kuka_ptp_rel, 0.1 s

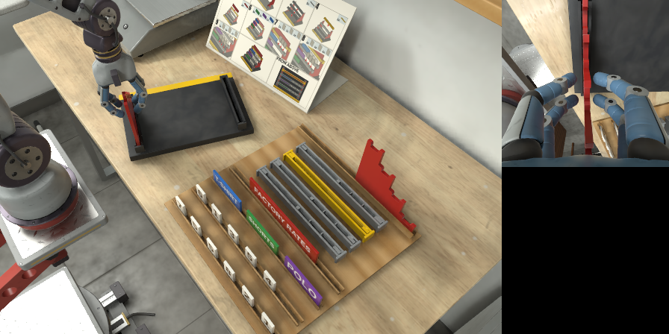R joints -13 -5 145 -5 40 36, 555 48 125, 1 -5 -100, 94 -33 3, 22, tips 19 -19 147, 18 19 146, -18 19 146, -18 -19 147. Torso joints 413. Base. Camera 332 -745 900, 36 47 -80, 79 -61 0

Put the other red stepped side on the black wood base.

PTP_REL {A1 0.00, A2 -1.25, A3 -0.96, A4 0.19, A5 2.20, A6 -0.26}
GRIP(22.1)
